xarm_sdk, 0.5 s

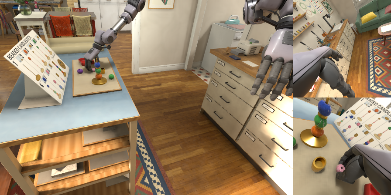R 381 -457 29, 0 0 -100, 98 -18 0, 21, tips 15 28 124, 22 64 125, 5 63 125, -12 43 56, -28 40 51. L 593 424 332, 0 0 -100, -100 0 0, 96, tips 15 12 123, 26 -105 124, 5 -106 125, -16 -106 122, -40 -102 103. Base. Camera 1092 346 542, -72 -38 -58, -51 86 6
right.set_servo_cartesian([381.4, -456.6, 29.3, 179.9, -0.3, 79.7])
right.set_gripper_position(183)
right.move_thumb(14.5, 27.9, 124.2)
right.move_index(22.0, 64.5, 125.4)
right.move_middle(5.0, 62.8, 125.2)
right.move_ring(-11.8, 42.7, 55.9)
right.move_little(-27.7, 40.0, 50.8)
left.set_servo_cartesian([592.5, 424.4, 332.4, -180.0, 0.0, -90.0])
left.set_gripper_position(850)
left.move_thumb(15.0, 12.0, 123.1)
left.move_index(25.9, -105.4, 124.4)
left.move_middle(5.0, -106.2, 125.3)
left.move_ring(-16.1, -106.3, 121.7)
left.move_little(-39.7, -102.0, 103.2)
base.move(0.0, 0.0, 0.0)

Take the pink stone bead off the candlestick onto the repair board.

right.set_servo_cartesian([381.1, -455.8, 33.5, 180.0, -0.2, 79.7])
right.set_gripper_position(203)
right.move_thumb(14.6, 26.7, 124.3)
right.move_index(22.0, 65.4, 125.3)
right.move_middle(5.0, 63.8, 125.2)
right.move_ring(-11.6, 42.7, 55.8)
right.move_little(-27.3, 39.3, 51.3)
left.set_servo_cartesian([592.7, 424.4, 332.6, -180.0, 0.0, -90.0])
base.move(0.1, 0.0, 0.0)
